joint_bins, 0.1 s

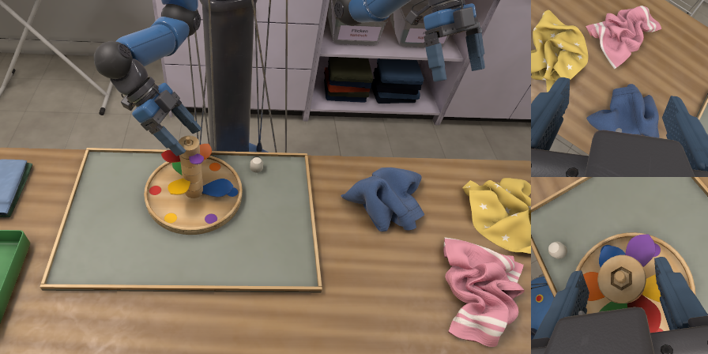R joints 43 -6 116 44 -102 -74, 415 -322 212, 49 47 -74, 69 -72 0, 67. L joints 1 19 122 0 -98 0, 613 220 394, 68 0 -73, 0 -100 0, 94. Torso joints 844. Base. Camera 1117 -499 927, -56 31 -76, 43 90 6

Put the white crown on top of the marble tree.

127 128 136 128 123 135 183 128 128 128 128 128 128 255 128 128 128 128
